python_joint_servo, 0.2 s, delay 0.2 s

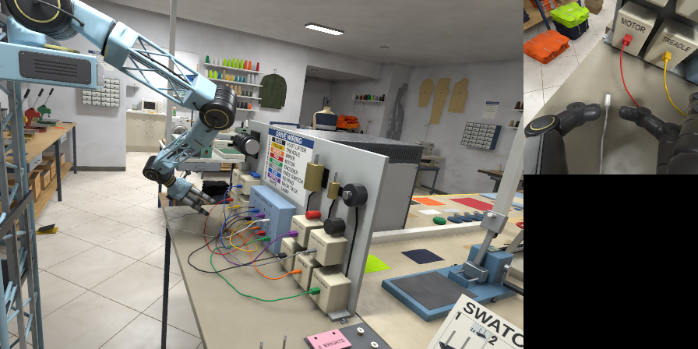R joints 6 110 42 106 6 -78 27, 556 354 53, 71 17 -68, 35 -92 14, 26, tips 0 -26 158, 30 125 157, 0 23 160, -30 123 158. Torso joints 951. Base. Camera 230 -982 565, 43 87 -24, 90 -41 11
arm.servo_j([0.101, 1.917, 0.737, 1.844, 0.096, -1.360, 0.466])
arm.gripper.move(0.026)
arm.move_thumb(0.000, -0.026, 0.158)
arm.move_index(0.030, 0.125, 0.157)
arm.move_middle(0.000, 0.023, 0.160)
arm.move_ring(-0.030, 0.123, 0.158)
torso.move(0.951)
base.move(0.000, 0.000, 0.000)

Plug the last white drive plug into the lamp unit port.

arm.servo_j([0.043, 1.925, 0.758, 1.786, 0.156, -1.422, 0.519])
arm.gripper.move(0.023)
arm.move_thumb(0.000, -0.025, 0.157)
arm.move_index(0.030, 0.123, 0.159)
arm.move_middle(0.000, 0.018, 0.158)
arm.move_ring(-0.030, 0.124, 0.158)
torso.move(0.950)
